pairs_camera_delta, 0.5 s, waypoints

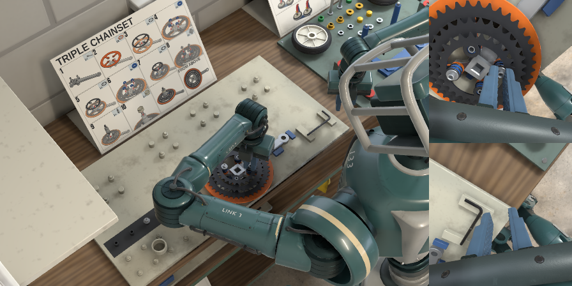R 358 -102 1621, 4 58 81, 100 4 -8, 23. L 93 56 1537, 4 59 81, 92 29 -25, 9. Base. Camera 1347, -4 -58 -81

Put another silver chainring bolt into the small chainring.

R: position x=+0 y=+0 z=+0 | L: position x=+0 y=-1 z=+0 rotation rx=-2.1 ry=-33.3 rz=-45.6 grip=+10 | base forward=+0 left=+0 turn_left=+0.0
